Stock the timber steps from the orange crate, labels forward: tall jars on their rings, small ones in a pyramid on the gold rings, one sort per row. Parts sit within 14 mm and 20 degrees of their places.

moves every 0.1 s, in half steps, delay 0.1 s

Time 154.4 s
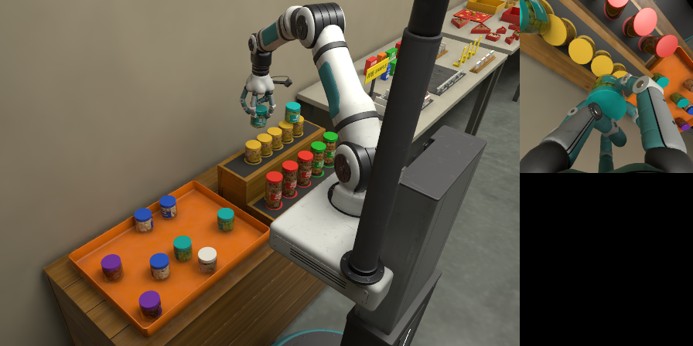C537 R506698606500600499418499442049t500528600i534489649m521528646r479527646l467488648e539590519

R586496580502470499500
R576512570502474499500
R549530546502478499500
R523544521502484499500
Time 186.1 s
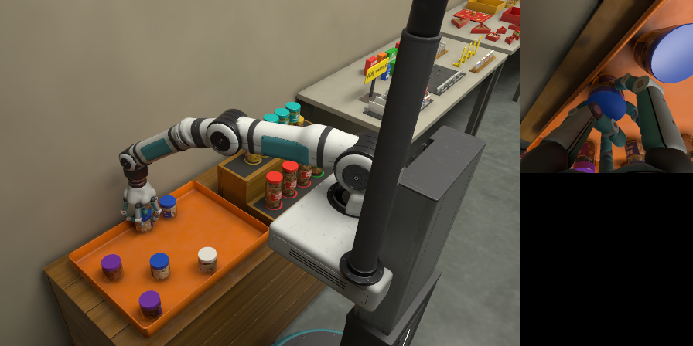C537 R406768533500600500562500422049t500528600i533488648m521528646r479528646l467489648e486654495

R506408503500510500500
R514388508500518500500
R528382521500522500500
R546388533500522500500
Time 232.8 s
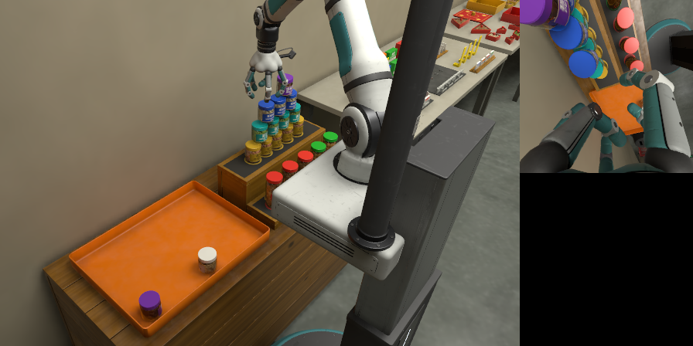C537 R506674587500600501458501409062t500528600i543486647m527536647r473536647l458486647e542556510

R446544393498478501500
R444546394498478501500
R444546394500478500500
R447548394500478500500
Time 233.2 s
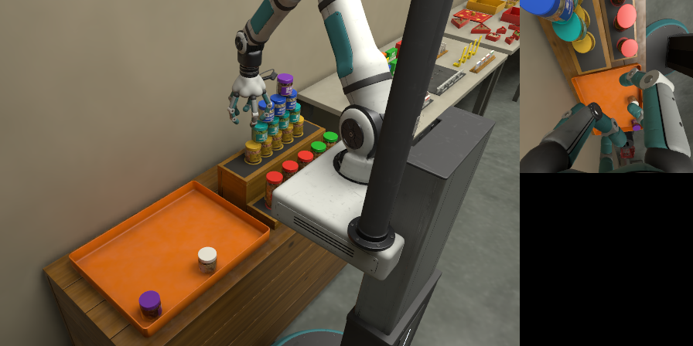C537 R493684563500600501474501404062t500528600i543486647m527536647r473536647l458486647e536552502

R448550396498476501500
R446550397498476501500
R446552397498478501500
R448552396498476501500
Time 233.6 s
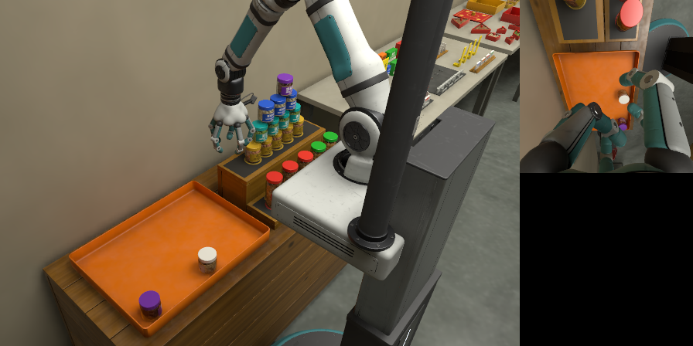C537 R481696540500600501491501400062t500528600i543486647m527536647r473536647l458486647e527553496

R448552396498476501500
R449554398498478501500
R447554399501478502500
R447556399501476502500
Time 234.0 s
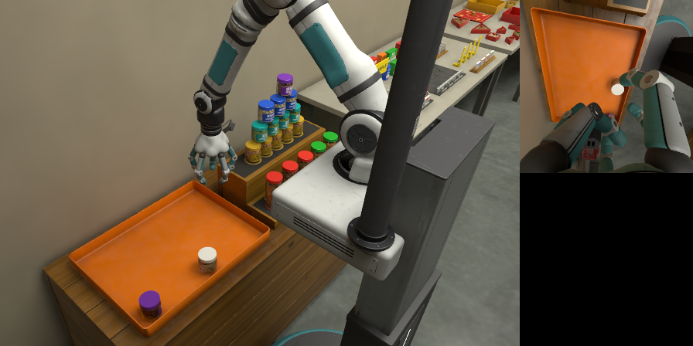C537 R468708517501600500509500400062t500528600i543486647m527536647r473536647l458486647e515557490

R450556400498476501500
R450556400498478501500
R448556401499478503500
R448558401499478503500
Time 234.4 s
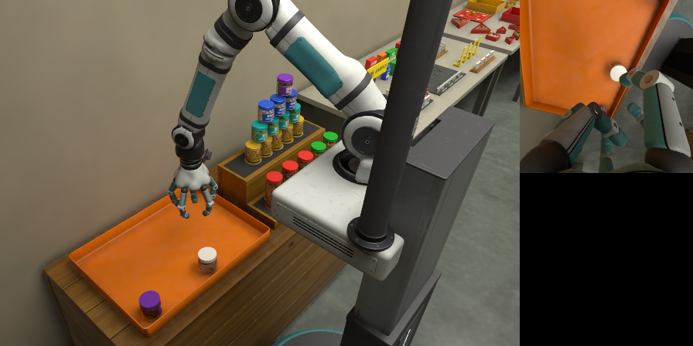C537 R456721494501600501527501404063t500528600i543486647m527536647r473536647l458486647e501566480

R451558401498480501500
R449558402498480501500
R449560402498480501500
R449562402498480501500
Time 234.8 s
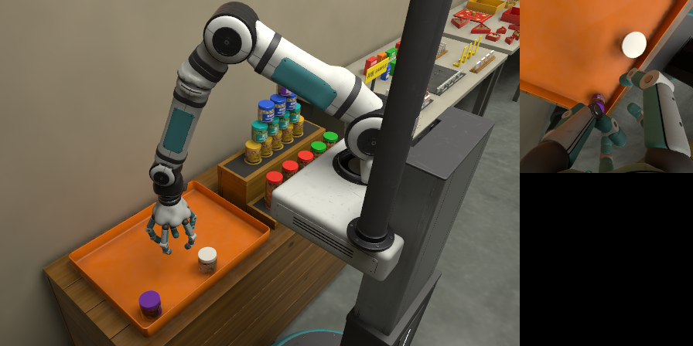C537 R444735472500600501542500409062t500528600i543486647m527536647r473536647l458486647e489578468

R450562404499482503500
R455560413499484503500
R462554425498486501500
R474542446498490501500
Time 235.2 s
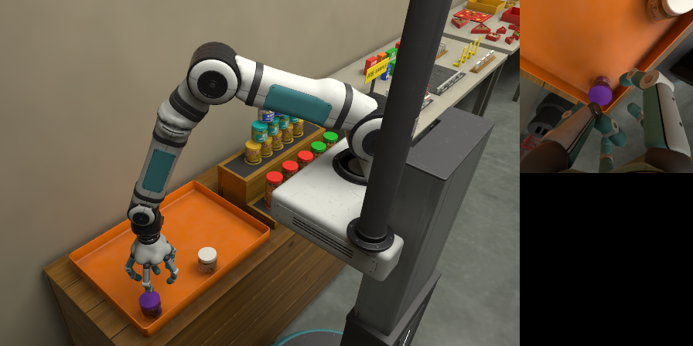C537 R434749452500600501554500416062t500528600i543486647m527536647r473536647l458486647e481594454

R484528468499492503500
R494514485
hold
hold
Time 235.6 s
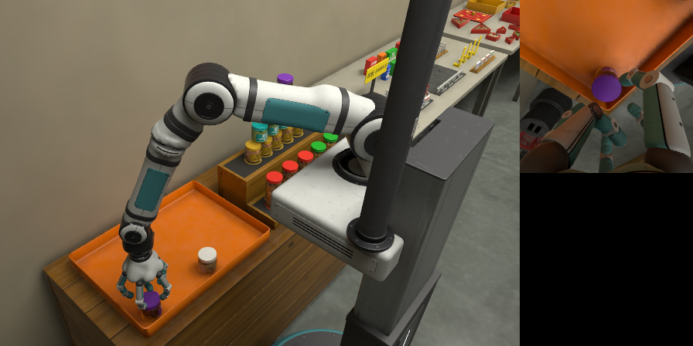C537 R430755445500600500558500419062t500528600i543486647m527536647r473536647l458486647e479602449

hold
hold
hold
R504498502
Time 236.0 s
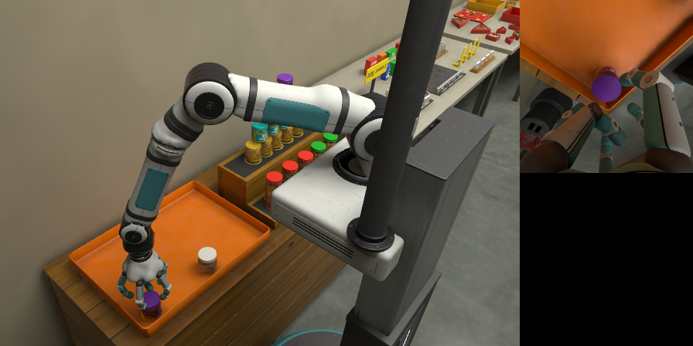C537 R430755445500600500558500419062t500528600i543486647m527536647r473536647l458486647e479602449

R503498505
hold
R503496501
hold
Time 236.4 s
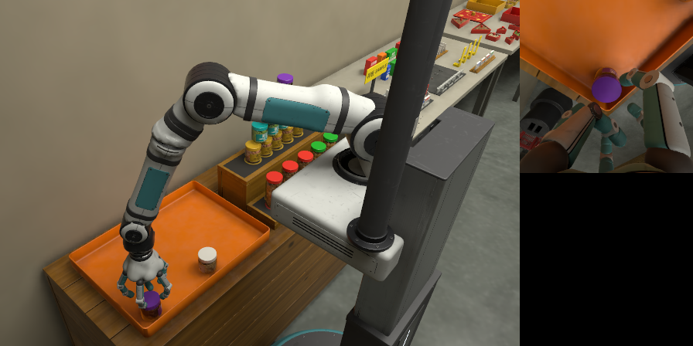C537 R430755446500600500558500419062t500528600i543486647m527536647r473536647l458486647e479602450

hold
R502524499
R502550499
R502552499
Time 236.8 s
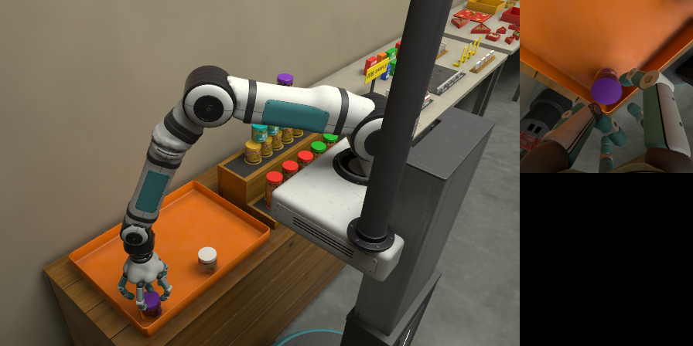C537 R430759445500600500558500418062t500528600i543486647m527536647r473536647l458486647e478604449

R502538499500500500500
R504524500
R503512501
R503504501
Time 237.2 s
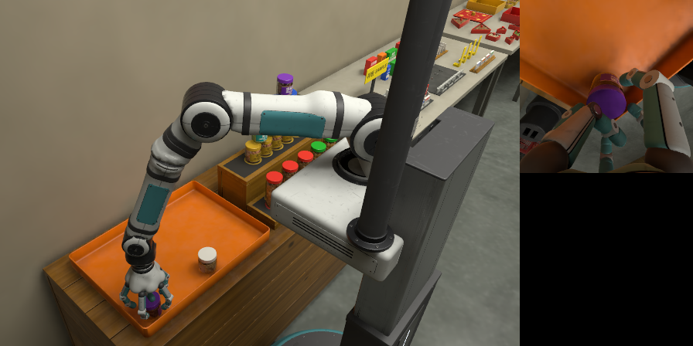C537 R430767445500600500558500418063t500528600i543486647m527536647r473536647l458486647e477613449

hold
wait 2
Ri489504500m494492499r506492499l510504500
hold
Ri489504500m494493500l511504500
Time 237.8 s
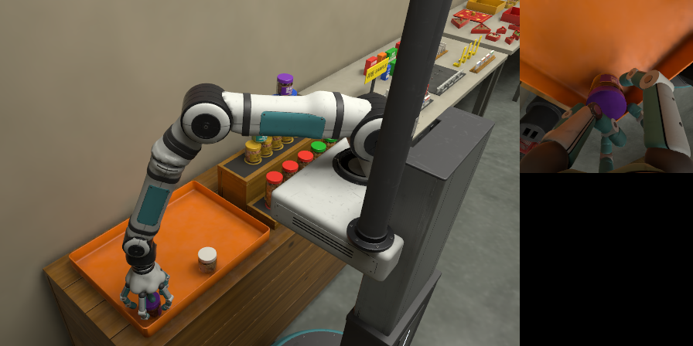C537 R430767445500600500558500418061t500528600i541486647m526535647r474535647l459487647e477613449

Ri493502500r503497500l507502500
Ri489503498m498498500r502498500l511503499
Ri487503497m498496499r504496500l512503498
Ri485504496m497495499r505495499l514503497
Ri484504495m496493499r506493499l516503495
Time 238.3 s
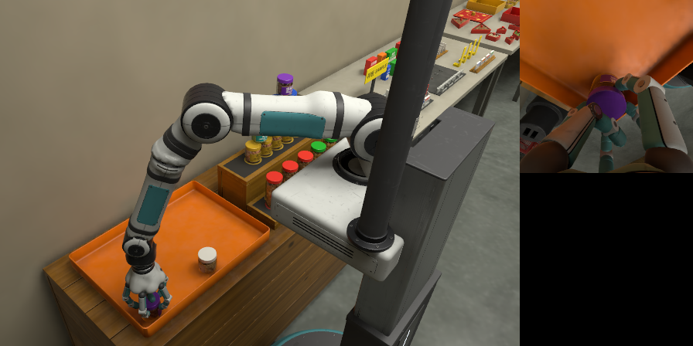C537 R430767445500600500558500418051t500528600i534489648m521529647r479529647l466490648e477613449

Ri482504493m495492498r506492498l518503493
Rm494492497r506492497
hold
hold
R503474501500502500500
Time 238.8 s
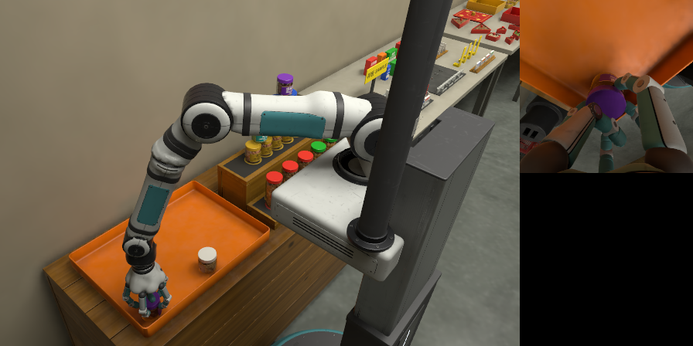C537 R430767445500600500558500418048t500528600i534488648m521527647r480528647l466488648e477613449

R505446504500504500500
R512420521500508500500
R524408542500514500500
R533406562500518500500
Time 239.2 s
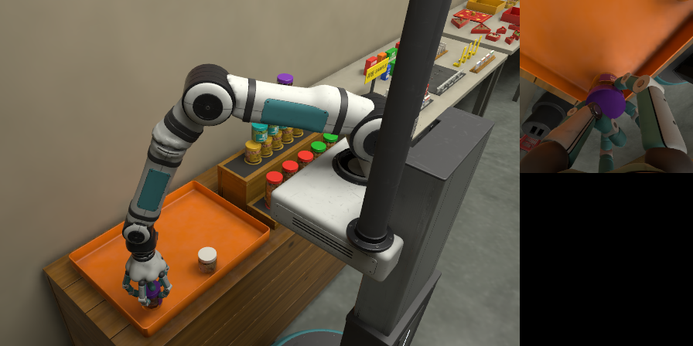C537 R432754449500600500554500416048t500528600i534488648m521527647r480527647l466488648e479603450

R541412576499518498500
R544420586499520498500
R547426591500520500500
R548430593502520499500
